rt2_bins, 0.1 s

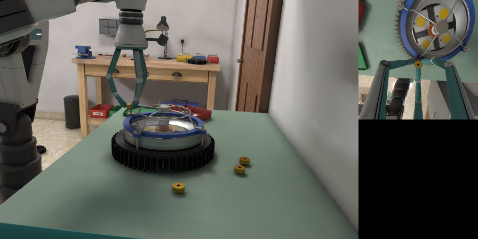R 442 -161 110, 0 0 -100, -46 -89 0, 19, tips 0 -15 199, 13 8 199, -14 8 199. Base. Camera 612 -910 294, -5 96 -28, 100 7 4

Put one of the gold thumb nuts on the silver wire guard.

0 127 128 126 128 128 128 250 128 128 128 128 128 128 128 128 128 128 128 128
